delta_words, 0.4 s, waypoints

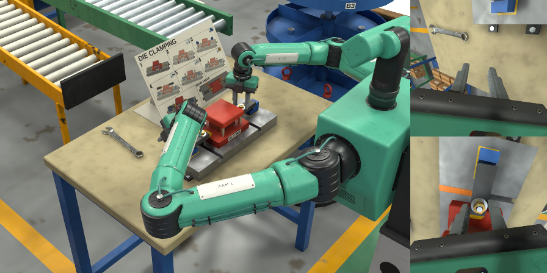R 126 1134 1646, 0 100 0, 93 0 -36, 34. L -138 1090 1355, -44 82 37, 44 55 -71, 34. Base. Camera 1245, 0 62 79, 100 1 0

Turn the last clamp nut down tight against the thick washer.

R right 2 up 9 away 1 tipaway 0 L right 0 B500500500
